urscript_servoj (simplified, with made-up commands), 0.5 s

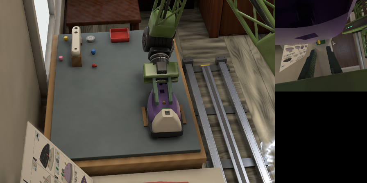R joints 11 43 121 39 82 10, 586 46 105, -57 74 -35, -79 -61 0, 32. Torso joints 586. Base. Camera 70 962 1054, 42 -63 -65, -83 -55 0
servoj([0.1987, 0.7517, 2.1097, 0.6733, 1.4285, 0.1832])
rq_move(177)
set_torso([0.586])
set_base([0.000, 0.000, 0.0000])

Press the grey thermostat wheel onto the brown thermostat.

servoj([0.2172, 0.7395, 1.8919, 0.5860, 1.4327, 0.1509])
